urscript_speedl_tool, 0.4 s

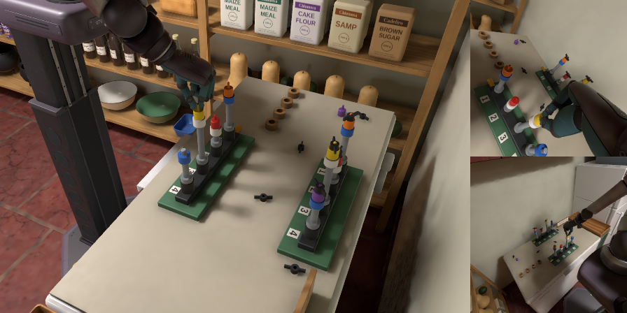R -78 495 740, 3 100 0, 100 -3 7, 0, tips 15 35 125, 17 50 125, 7 45 63, -10 43 56, -22 42 51. Base. Camera 739, 0 66 75, 100 0 0

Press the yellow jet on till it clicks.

speedl(in_tool([-0.002, 0.001, -0.001, 0.00, 0.00, 0.00]), a=5)
rq_move(251)
set_thumb([-0.002, -0.037, 0.008])
set_index([-0.005, 0.027, 0.011])
set_middle([0.000, 0.000, 0.000])
set_ring([0.000, 0.000, 0.000])
set_little([0.000, 0.000, 0.000])
set_base([0.000, 0.000, 0.000])
